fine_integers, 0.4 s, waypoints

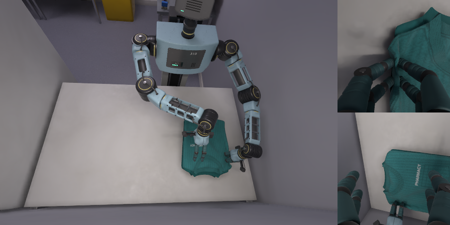R 569 59 252, 26 0 -97, -97 0 -26, 112, tips 19 -66 131, 19 66 131, -19 66 131, -19 -66 131. L 594 309 61, 0 -11 -99, 0 -99 11, 1, tips 19 11 132, 19 -6 132, -19 -5 131, -19 12 132. Base. Camera 767 -158 1056, -43 9 -90, 1 100 9
56944,5879,25163,-20789,20822,-2793,11170,1901,-6562,13074,1857,6597,13078,-1857,6623,13117,-1857,-6606,13088,59425,30870,6098,30340,-69,47,78,1870,1144,13183,1857,-554,13199,-1857,-523,13145,-1857,1174,13228,0,0,0

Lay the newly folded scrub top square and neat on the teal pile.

56963,5901,25154,-20792,20826,-2796,11170,1900,-6567,13069,1857,6564,13081,-1857,6615,13124,-1857,-6535,13073,59415,30336,5967,30366,-67,39,5,1861,-2025,11196,1857,3514,9718,-1857,3370,9871,-1857,-3251,9852,0,4,0
